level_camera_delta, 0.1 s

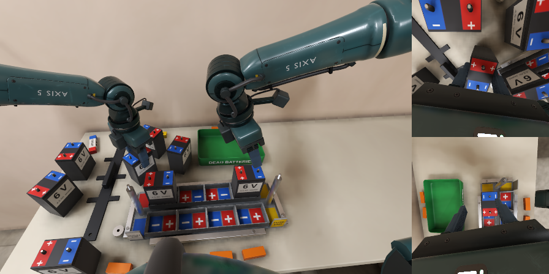R 107 327 311, 36 93 9, 25 0 -97, 65. L -194 404 356, 0 100 0, 79 0 -61, 47. Base. Head -10 42. Camera 486, 0 67 74, 100 0 0

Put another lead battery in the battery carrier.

R495496546492459515503 L500500500500500500460 B500500500
